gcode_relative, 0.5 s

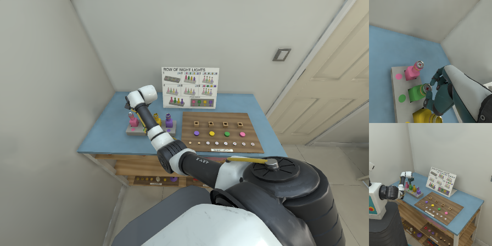R 654 -112 137, 0 0 -100, 98 21 0, 8, tips 18 31 106, 18 62 108, 6 45 65, -10 42 58, -22 41 53. Base. Head -32 49. Camera 60 -43 680, 56 -34 -76, -52 -85 0

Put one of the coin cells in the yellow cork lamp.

G91 G1 X0.0 Y0.0 Z0.0 A0.0 B0.0 C0.0 S12.5
M100 (thumb) 0.0 -0.6 -0.2
M100 (index) -0.1 1.6 0.1
M100 (middle) 0.0 -0.7 8.4
M100 (ring) 0.8 -3.6 5.0
M100 (little) 0.0 -1.7 3.7
